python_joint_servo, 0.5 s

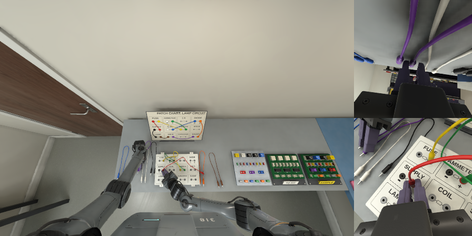R joints -4 14 -87 75 32 -23 18, 164 93 65, 48 48 -74, 71 -70 0, 10. L joints 4 3 -11 44 28 -97 -30, 186 295 22, -74 13 -65, -17 -99 0, 17. Torso joints 730. Base. Head 0 69. Camera 216 0 1017, 36 0 -93, 0 -100 0
right.servo_j([-0.067, 0.236, -1.522, 1.309, 0.565, -0.394, 0.312])
right.gripper.move(0.010)
left.servo_j([0.077, 0.059, -0.198, 0.761, 0.488, -1.700, -0.521])
left.gripper.move(0.017)
torso.move(0.730)
base.move(0.000, 0.000, 0.000)
head.move(-0.001, 1.200)

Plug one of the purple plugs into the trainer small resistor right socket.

right.servo_j([-0.067, 0.238, -1.517, 1.316, 0.554, -0.418, 0.307])
right.gripper.move(0.000)
left.servo_j([0.078, 0.057, -0.191, 0.749, 0.483, -1.686, -0.520])
torso.move(0.728)
